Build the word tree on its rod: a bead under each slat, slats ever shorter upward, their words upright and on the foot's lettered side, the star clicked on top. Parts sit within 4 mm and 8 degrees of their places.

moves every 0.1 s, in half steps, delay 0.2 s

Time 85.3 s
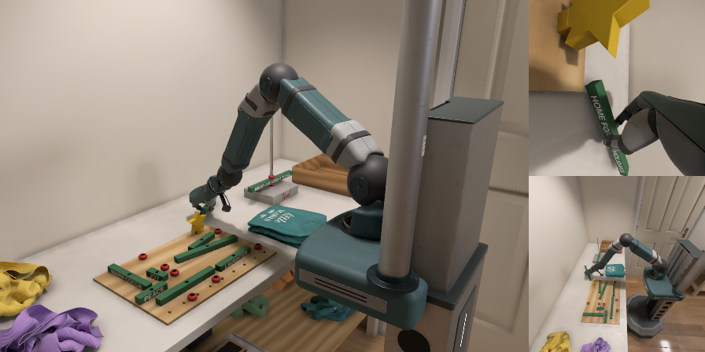C519 R451647594507577563401500512007t515532625i515562626m507545562e513531521

R538408521494512501500
R550408531494516503500
R556412538494518503500
R555414542496516501500
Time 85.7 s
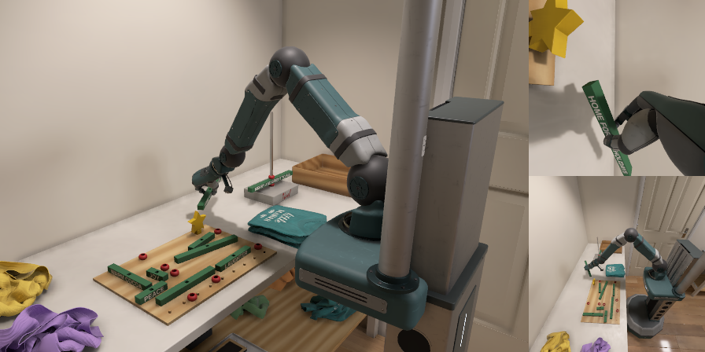C519 R457629596510579560402499518007t515532625i515562626m507545562e521520516

R552414545498514502500
R548410547498514500500
R546410547498512500500
R547408545498512500500
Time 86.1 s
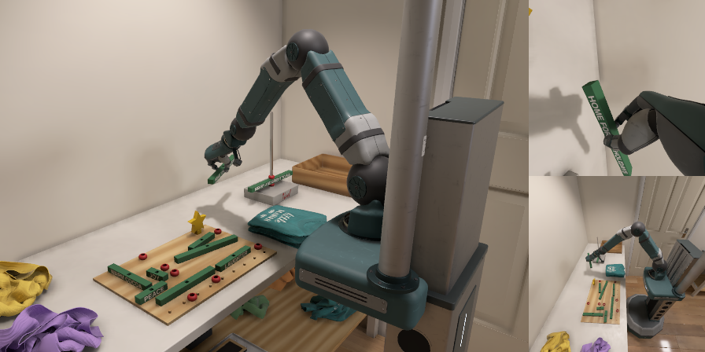C519 R468611605515581557404498529007t515532625i515562626m507545562e530512513

R545408544500510500500
R546410547500510498500
R546412547498510498500
R552414549498512500500
